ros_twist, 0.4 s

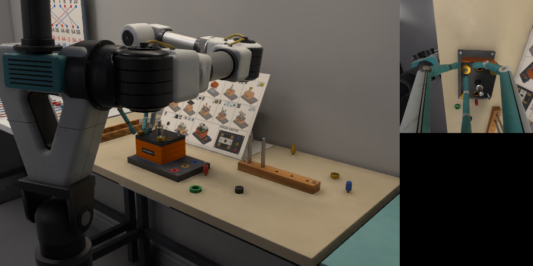R 495 73 112, 0 0 -100, 66 -75 0, 36, tips 0 -24 199, 21 12 199, -21 12 199. Base. Camera -668 -609 532, 88 36 -31, 38 -92 -1

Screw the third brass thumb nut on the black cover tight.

twist: {linear: {x: 0.001, y: -0.001, z: 0.000}, angular: {x: 0.00, y: 0.00, z: 0.10}}
gripper: {position: 0.036}
thumb: {thumb_x: 0.000, thumb_y: 0.000, thumb_z: 0.000}
index: {index_x: 0.000, index_y: 0.000, index_z: 0.000}
middle: {middle_x: 0.000, middle_y: 0.000, middle_z: 0.000}
cmd_vel: {linear: {x: 0.000, y: 0.000}, angular: {z: 0.000}}
